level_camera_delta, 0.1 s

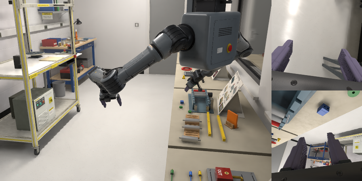R 427 656 2045, -18 71 68, -79 31 -53, 43. L -153 615 1595, 22 85 48, 97 -16 -15, 94. Base. Camera 1657, 0 31 95, 100 0 0

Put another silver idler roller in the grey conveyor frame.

R488519411491471500500 L500500500 B500500500
